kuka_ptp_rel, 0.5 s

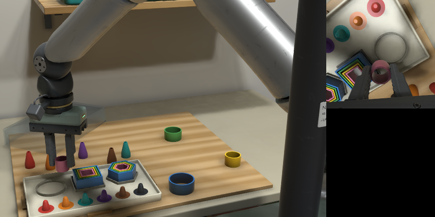R joints -58 37 -15 95 11 50 68, 415 404 80, 0 0 -100, 50 87 0, 30. Torso joints 515. Base. Camera -519 507 537, 88 -32 -35, -34 -94 0

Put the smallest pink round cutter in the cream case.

PTP_REL {A1 -1.40, A2 3.31, A3 0.63, A4 -3.02, A5 0.37, A6 -0.32, A7 2.13}
GRIP(25.2)
